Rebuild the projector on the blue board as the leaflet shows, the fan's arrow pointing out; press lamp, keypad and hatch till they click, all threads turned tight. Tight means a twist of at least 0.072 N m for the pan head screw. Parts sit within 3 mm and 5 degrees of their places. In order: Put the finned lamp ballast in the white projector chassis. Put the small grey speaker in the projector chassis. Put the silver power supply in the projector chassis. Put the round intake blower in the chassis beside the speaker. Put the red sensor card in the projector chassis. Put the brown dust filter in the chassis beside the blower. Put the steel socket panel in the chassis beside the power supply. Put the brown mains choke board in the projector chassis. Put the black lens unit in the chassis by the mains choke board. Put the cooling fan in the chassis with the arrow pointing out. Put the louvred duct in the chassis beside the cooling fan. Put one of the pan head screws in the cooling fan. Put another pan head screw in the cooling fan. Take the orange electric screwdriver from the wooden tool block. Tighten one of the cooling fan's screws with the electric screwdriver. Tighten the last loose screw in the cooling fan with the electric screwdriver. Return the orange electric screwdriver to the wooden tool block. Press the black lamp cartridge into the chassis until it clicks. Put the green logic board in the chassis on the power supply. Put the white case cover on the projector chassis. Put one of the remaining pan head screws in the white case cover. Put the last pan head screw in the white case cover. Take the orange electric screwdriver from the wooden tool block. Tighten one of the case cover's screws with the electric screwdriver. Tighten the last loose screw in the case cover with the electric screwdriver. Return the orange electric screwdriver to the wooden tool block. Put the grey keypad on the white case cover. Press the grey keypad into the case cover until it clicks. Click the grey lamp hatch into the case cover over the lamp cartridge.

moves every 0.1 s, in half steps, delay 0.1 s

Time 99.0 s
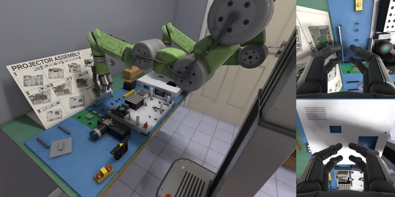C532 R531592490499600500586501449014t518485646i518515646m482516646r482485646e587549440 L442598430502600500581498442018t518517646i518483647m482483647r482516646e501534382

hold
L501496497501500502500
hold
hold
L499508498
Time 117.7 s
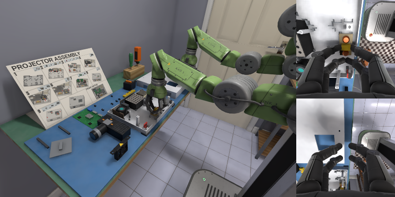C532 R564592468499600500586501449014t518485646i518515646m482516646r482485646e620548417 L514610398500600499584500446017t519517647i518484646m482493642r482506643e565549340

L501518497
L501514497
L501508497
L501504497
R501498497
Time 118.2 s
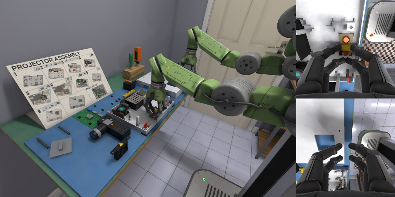C532 R564592468499600500586501449014t518485646i518515646m482516646r482485646e620548417 L514614399500600499584500446017t519517647i518484646m482493642r482506643e565551341

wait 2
Lt500491497i500512496m500504499r500496499
Lt500497499i500504499m500501500r500499500
Lt500501500i500499500m500499500r500501500
Lt500501500i500499500
Lt500502500i500499500m500498500r500502500
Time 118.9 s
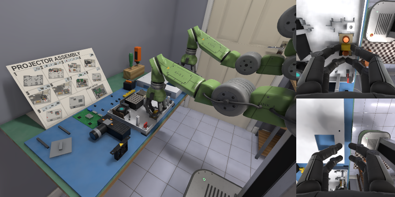C532 R564592468499600500586501449014t518485646i518515646m482516646r482485646e620548417 L514614399500600499584500446020t519518647i518482647m482492643r482507643e565551341

Lt500502500i500498500m500497500r500503500
Lt500505500i500495500m500492501r500508501
Li500494499m500489502r500512502
Li500496500m500489503r500512503
Li500498500m500492502r500509502
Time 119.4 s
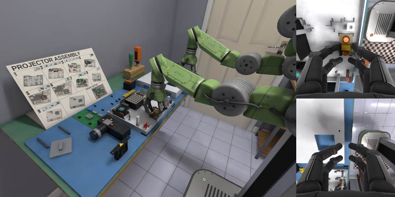C532 R564592468499600500586501449014t518485646i518515646m482516646r482485646e620548417 L514614399500600500584500446031t519523647i518477646m482482645r482518645e565551341

Lm500495501
Lt500501500m500497501r500503501
hold
hold
L502494496m500499500r500502500
L502484496
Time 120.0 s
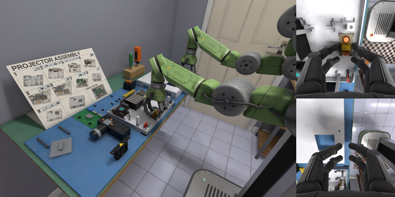C532 R564592468499600500586501449014t518485646i518515646m482516646r482485646e620548417 L514613398500600499584500446032t519524647i518476647m482476647r482523646e565551340

L501466497r500501500
Re499498503 L501452497e494486506
L499452498
L499466498
L501482497
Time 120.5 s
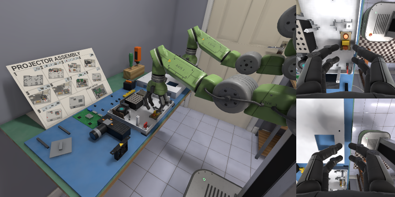C532 R564592468499600500586501449014t518485646i518515646m482516646r482485646e620548417 L513603398500600500584500446032t519524647i518476647m482476646r482524646e565547341

hold
L501498497
hold
Lt500503500i500497500m500498500r500502500
L492496491500510500500t500508500i500492500m500492500r500508500
L479492483502524499500t500513500i500487500m500487500r500513500
L459486470502544499500t500516500i500483500m500483500r500517500
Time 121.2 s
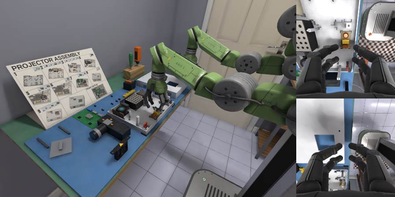C532 R564592468499600500586501449014t518485646i518515646m482516646r482485646e620548417 L512602397500600500581500442042t519530647i518471647m482471647r482529647e564547340

L444482458500560500500
L435482452500570500500
L432484451500576500500
L428490449501578502500r500501500
L428496449501578502500
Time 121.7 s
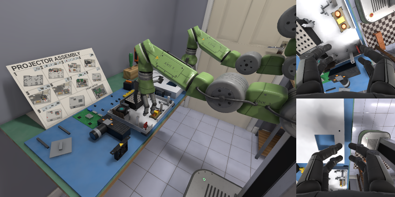C532 R564592468499600500586501449014t518485646i518515646m482516646r482485646e620548417 L496598387501600500534500406070t519543647i518457647m482457647r482543646e555548340

L430500448501578502500
L431502449500578500500
L432504451499574503500
L437504455499568503500
L455504465499552503500
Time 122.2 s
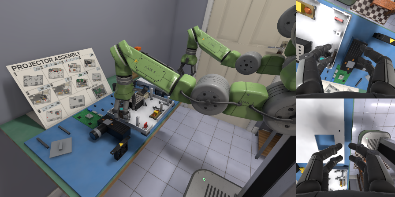C532 R564592468499600500586501449014t518485646i518515646m482516646r482485646e620548417 L477598374501600500465501406071t519543647i518457647m482457647r482543647e543550339

L472502475499534503500
L487502487501516502500
hold
hold
hold
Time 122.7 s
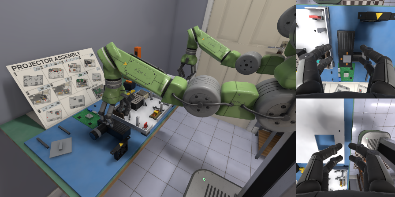C532 R564592468499600500586501449014t518485646i518515646m482516646r482485646e620548417 L472599370501600501445501416071t519543647i518457647m482457647r482543647e540550338

L502508499
L500518500498498501500
L499532498
L501542497
L501544497
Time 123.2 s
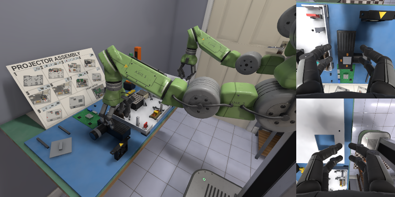C532 R564592468499600500586501449014t518485646i518515646m482516646r482485646e620548417 L471605370501600500446500416071t519543647i518457647m482457647r482543647e541553338

L501538497
L501524497
L501514497
hold
hold
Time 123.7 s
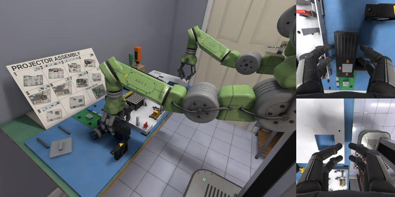C532 R564592468499600500586501449014t518485646i518515646m482516646r482485646e620548417 L471611370500600500446500416071t519543647i518457647m482457647r482543647e541556338

hold
Lt500495500i500506500m500506500r500494500
Lt500489500i500511500m500511500r500489500
Lt500492500i500508500m500507500r500493500
Lt500491498i500513498m500513498r500487498
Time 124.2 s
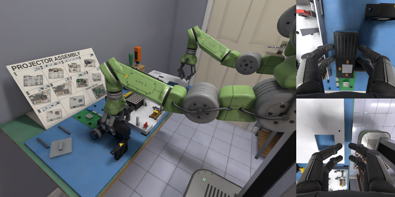C532 R564592468499600500586501449014t518485646i518515646m482516646r482485646e620548417 L471611370500600500446500416055t519535647i518465647m482464647r482536647e541556338

Lt500481494i500528492m500528492r500472492
Lt500470489i500542483m500542483r500458483
L500492500t500470490i500542483m500542483r500458483
L501480502501498502500t500473491i500539485m500539485r500461485
L498458511501490502500t500475492i500536487m500536487r500464487
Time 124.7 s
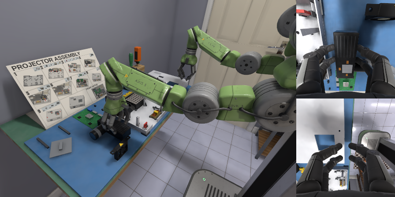C532 R564592468499600500586500449014t518485646i518515646m482516646r482485646e620548417 L471610370500600500447500415049t519533646i518467646m482467646r482533646e541555338

L495432525500480500500t500476493i500534488m500534488r500466488
L494414545500468500500t500478494i500533489m500533489r500467489
L493418562499454503500i500532490m500532490r500468490
L500438574501442502500t500479494i500531490m500531490r500469490
L510464577500432500500
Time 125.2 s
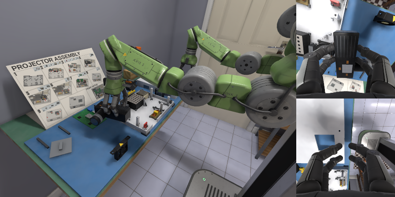C532 R564592468499600500586501449014t518485646i518515646m482516646r482485646e621548417 L470593384500600499479499402050t519533646i518467646m482467646r482533646e537542346

L523480576500426500500i500530490
L536488570501424502500m500530490r500470490
L552492561501424502500
L569494551503424501500
L583496539503426501500
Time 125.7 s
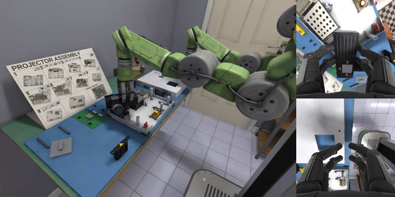C532 R564592468499600500586500449014t518485646i518515646m482516646r482485646e621548417 L484590403500600500553500415050t519533646i518467646m482467646r482533646e541535353

L592500528500426500500
L589510519500436500500
L571526511500454500500
L544540505500472500500
L519552500
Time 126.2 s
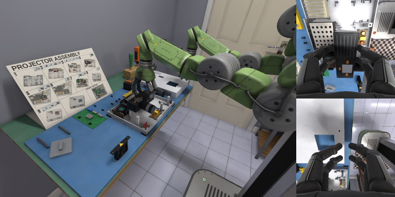C532 R564592468499600500586501449014t518485646i518515646m482516646r482485646e620548417 L501597408499600500584501446050t519533646i518467646m482467646r482533646e554537351

L505550497501498497500
L501536494
L499516496500500500500
L501504497
hold
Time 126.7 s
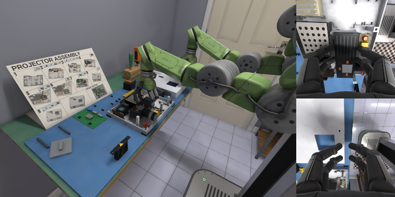C532 R564592468499600500586501449014t518485646i518515646m482516646r482485646e620548417 L501604408501600500584500446050t519533646i518467646m482467646r482533646e554541351

L501496497
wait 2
L501498497498500501500
L501500494
Re498498504 L501506494e498516504
L501512494497500499500
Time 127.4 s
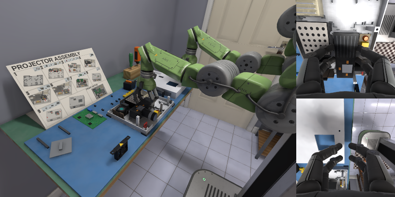C532 R564592468499600500586501449014t518485646i518515646m482516646r482485646e620548417 L501605407500600500584500446050t519533646i518467646m482467646r482533646e554542351

L501516494
L501514497
L501512497
L501506497
L501504494
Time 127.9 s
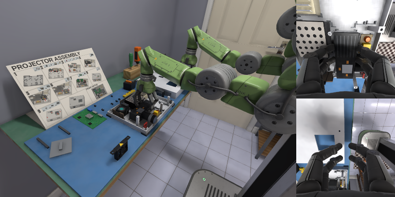C532 R564592468499600500586501449014t518485646i518515646m482516646r482485646e621548417 L501609407500600498584499446050t519533646i518467646m482467646r482533646e554545351

hold
hold
hold
L501500497500500500500t500490498i500516497m500516497r500484497
Lt500499500i500501500m500500501r500499500
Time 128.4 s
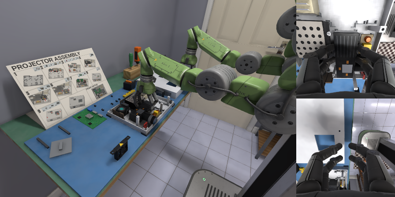C532 R564592468499600500586501449014t518485646i518515646m482516646r482485646e621548417 L501610407500600499584499446050t519533646i518467646m482467646r482533646e554545351

Lt500501500i500499500m500499500r500501500
Lt500501500i500499500m500499500r500501500
Lt500501500i500498500m500499500r500501500
Lt500502500i500497500m500498500r500502500
Lt500505500i500492500m500494500r500505500
Li500491500m500493500
Li500490500m500493500
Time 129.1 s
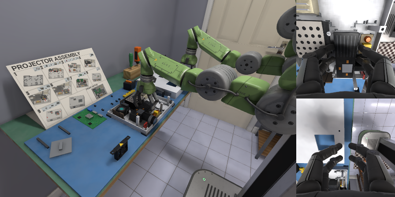C532 R564592468499600500586501449014t518485646i518515646m482516646r482485646e620548417 L502610407500600499584499446059t519540646i518464646m482463646r482539647e554545351

Li500490500m500493500
Li500490500m500493500
Li500489500
Lm500493500
Li500488500
hold
L498498501i500487500m500493500
L498490501
L497476502i500487500
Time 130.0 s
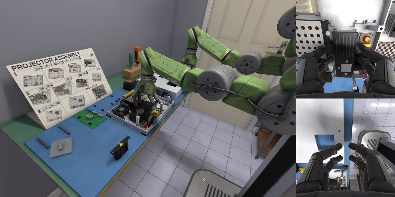C532 R564592467499600500586501449014t518485646i518515646m482516646r482485646e620548417 L502608407500600499584499446066t519541646i518459646m482457646r482540646e554545351

L498458501i500488500
L499452498i500492501m500498501
L501458497i500504500m500504500
L502472496i500509500m500505500
Li500509500m500505500
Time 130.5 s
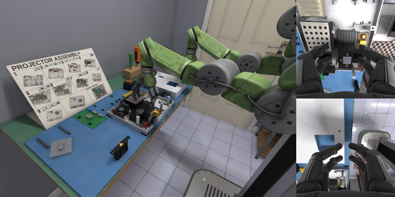C532 R564592468499600500586501449014t518485646i518515646m482516646r482485646e620548417 L501599407500600499584499446071t519541646i518454646m482457646r482540646e554540351

hold
hold
hold
L496498483t500494500i500505500m500505500r500494500
L489496464t500489500i500511500m500511500r500489500
L479496432t500488500i500512500m500512500r500488500
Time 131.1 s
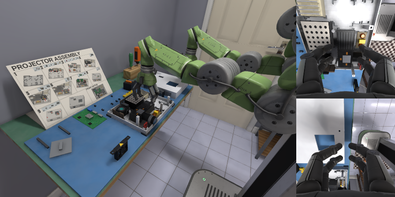C532 R564592468499600500586501449014t518485646i518515646m482516646r482485646e620548417 L501599405500600499584499446060t519537646i518461647m482461647r482538647e554540349

L472496406t500489500i500512500m500512500r500488500
L467494390t500496500i500506499m500506499r500494499
L464494387501500502500t500486496i500520494m500520494r500480494
L463494385t500498500i500503500m500503500r500498500
L465494384t500491498i500512497m500512497r500488497
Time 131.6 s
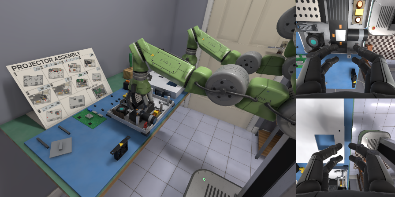C532 R564592468499600500586501449014t518485646i518515646m482516646r482485646e620548417 L491597376500600500584500446021t519519644i518482644m482482644r482517644e557542335

L463492385t500505502i500494503m500494503r500507503
L463494385i500495502
L465496389500498500500
L468494397
L477496422
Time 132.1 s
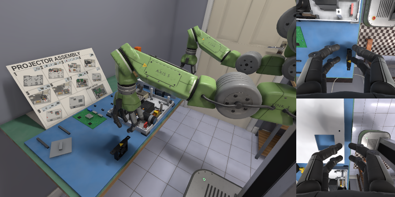C532 R564592468499600500586501449014t518485646i518515646m482516646r482485646e620548417 L483595350500600501585501447031t519524646i518477647m482477647r482523647e556543326

L485496452m500499500
L493498478
hold
hold
L501500497
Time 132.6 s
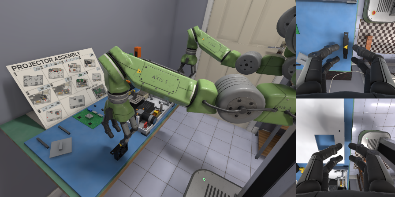C532 R564592468499600500586501449014t518485646i518515646m482516646r482485646e620548417 L480595341500600500585500447031t519524646i518477647m482476647r482523647e555543325

hold
hold
L501508497500502500500
Re498498501 L501518497e497518502
Re498496501 L501534497e497532502
Re498496501 L502544499500502500500e497538502
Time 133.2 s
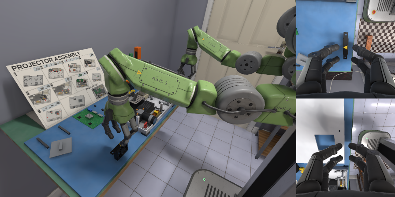C532 R564592468499600500586501449014t518485646i518515646m482516646r482485646e621547417 L480597341500600500584500446031t519524646i518477647m482476647r482523647e555547325

Re498496501 L502544499e499532503
L501538497500500500500
L501526497
L501514497
L501506497
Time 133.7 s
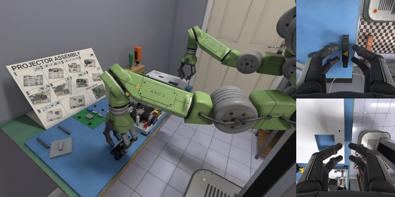C532 R564592468499600500586501449014t518485646i518515646m482516646r482485646e621547417 L480607341500600500584500446031t519524646i518477647m482476647r482523647e555552325

hold
hold
Lt500498500i500503500m500503500r500497500
Lt500492500i500509500m500509500r500491500
Lt500488500i500511500m500512500r500489500
Lt500498500i500504499m500505499r500496499
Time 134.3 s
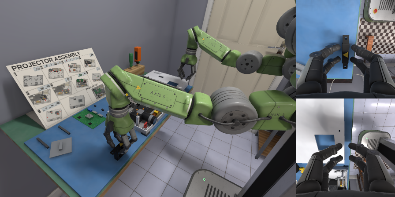C532 R564592468499600500586501449014t518485646i518515646m482516646r482485646e621547417 L480607341500600500584500446015t519516647i518484647m482484647r482516647e555552325

Lt500495498i500510496m500510496r500490496
Lt500491496i500515494m500515494r500485494
L501498497t500489495i500516493m500516493r500483493
L500488500500502500500t500490496i500515494
L502476506500508500500
